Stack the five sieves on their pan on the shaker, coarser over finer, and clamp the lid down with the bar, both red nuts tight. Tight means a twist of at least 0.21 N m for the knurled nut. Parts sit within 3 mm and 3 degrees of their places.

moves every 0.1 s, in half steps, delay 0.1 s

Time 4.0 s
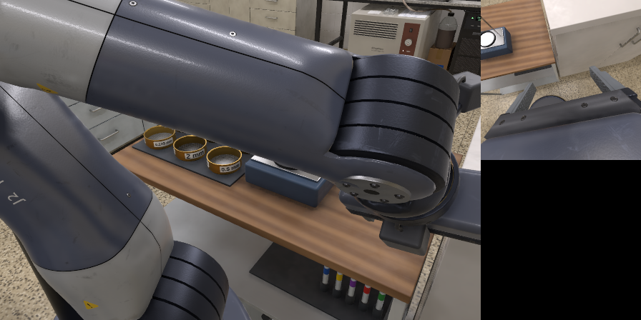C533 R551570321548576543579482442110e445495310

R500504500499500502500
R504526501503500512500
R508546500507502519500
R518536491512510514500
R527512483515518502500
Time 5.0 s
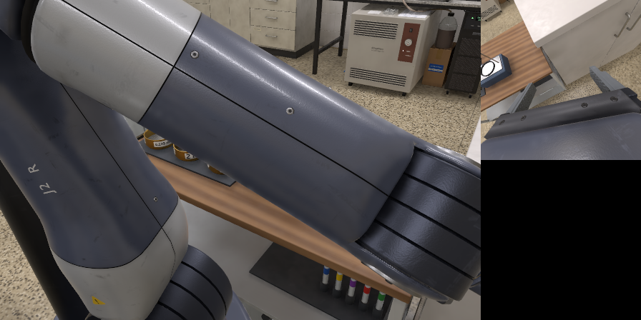C533 R562575313559567544561499421110e460490311

R512492481505512495500
hold
hold
hold
B500502501
B499508506
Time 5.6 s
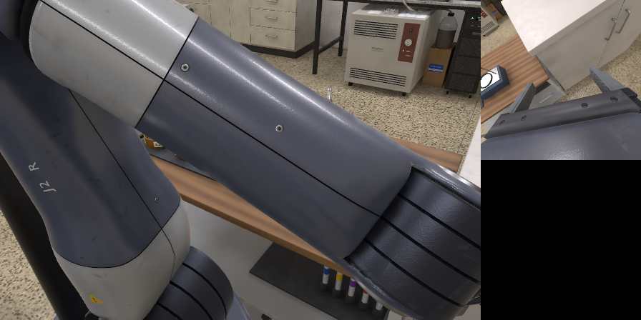C533 R563574310563565543557499418110e460490312

B497517513
B496525519
R499500502 B495533524
B493541531
B492547536
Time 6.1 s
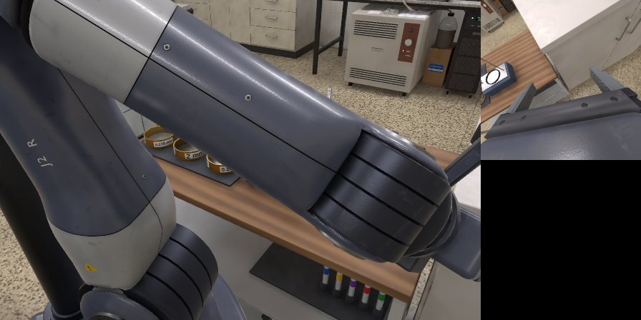C533 R556575328560565547562499422110e452490325

B491553540
B490558543
B488562546
B487566550
R498498500 B488567551
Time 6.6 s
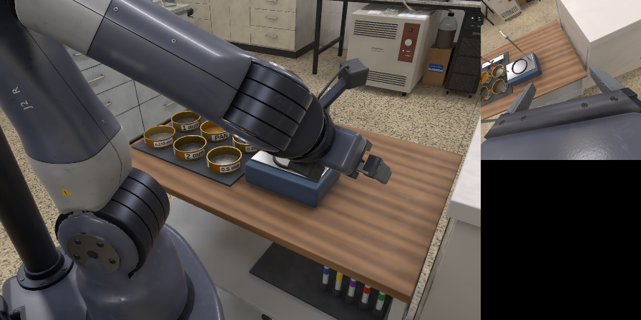C533 R533575370552565556574499433110e430490350

B488568552
B488567550
B488565549
B488563547
B489558543
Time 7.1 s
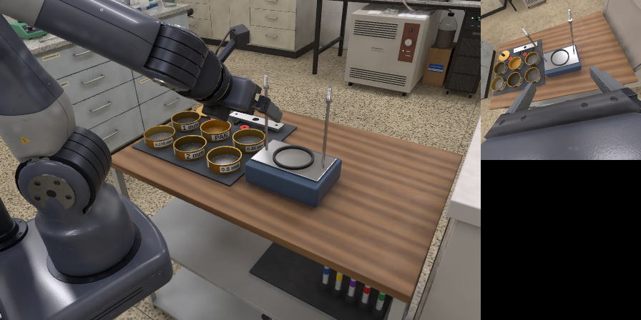C533 R498574413540565565586499448110e401490373

B490554541
B492548537
B493541531
B494534525
B496526519
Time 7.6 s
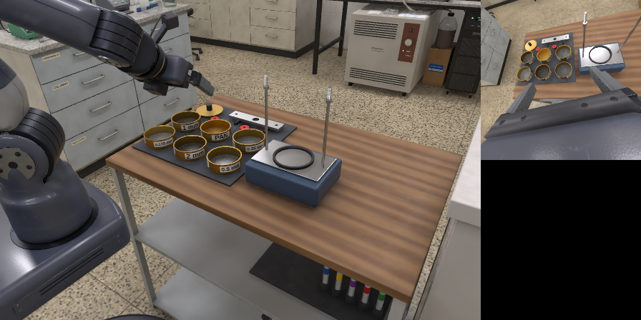C533 R467574440530565570592499461110e379490386

B498517513
B499509507
hold
hold
hold
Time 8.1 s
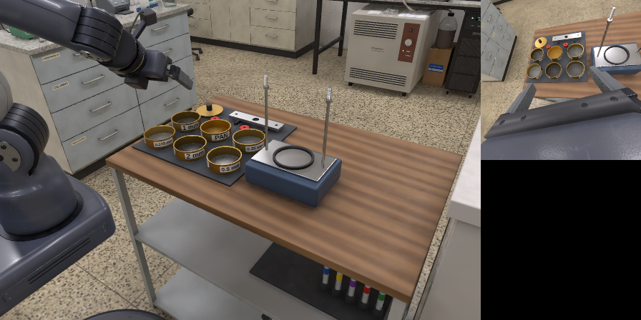C533 R460574445528565571593499464110e374490388

hold
R504514517
R509532537498498500500
R516548556496494501500
R519558567496494501500
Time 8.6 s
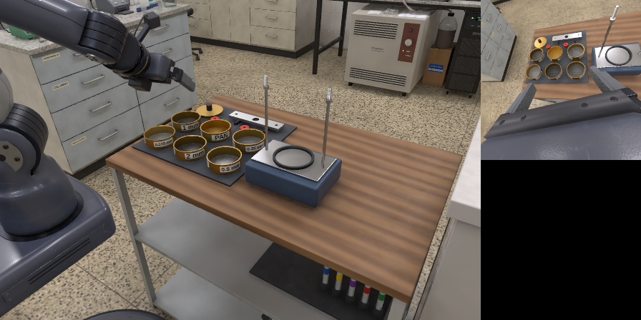C533 R461579451527565571594499465110e385488389

R519562576497494503500
R519564576496494501500
R519564578498494500500
R519564576498494500500
R519564576496494501500
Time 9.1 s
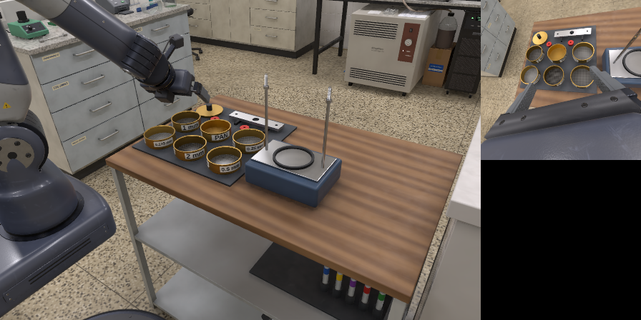C533 R466597472522568570596499471110e413490405

R519564578496494501500
R519562578498494500500
R521562575498494500500
R521564577496494501500
R519564578496494501500
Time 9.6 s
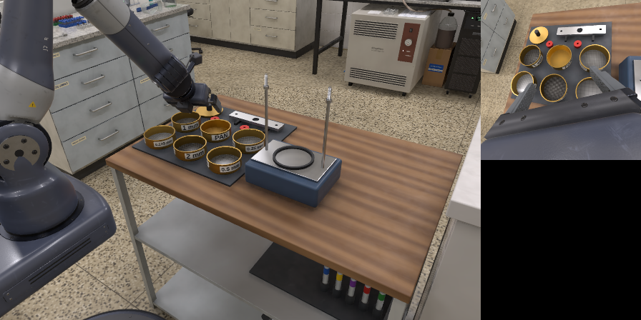C533 R472615494517571568597499477110e431502427

R519564578499494502500
R518562572499496502500
R514556558498496500500
R511548543
R508536525
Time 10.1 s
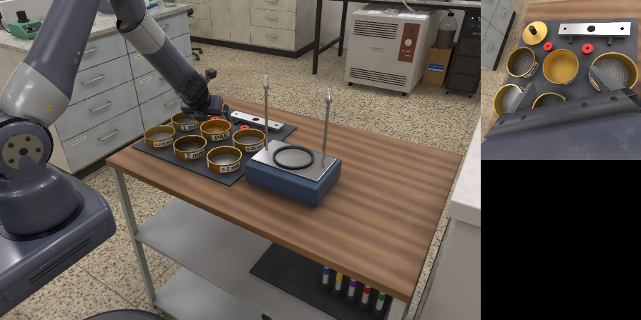C533 R476633513512574566598500482110e440517443

R503522514
R501510506
R500504502
R500502500
hold
